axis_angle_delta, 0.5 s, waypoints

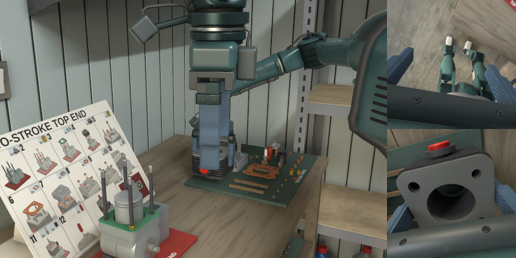R 440 -496 73, -1 0 -100, 95 -31 0, 104. L 358 177 359, 0 0 -100, 0 -100 0, 110. Base. Camera 307 642 516, 16 -94 -29, -99 -17 0

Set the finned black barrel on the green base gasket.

right position: 4.9 15.7 11.3; rotation: 0.10 -0.39 -0.91 0.9; gripper: 9.4
left position: -0.1 0.2 0.0; rotation: -0.74 -0.67 -0.03 0.1
base: 0.0 0.0 0.0
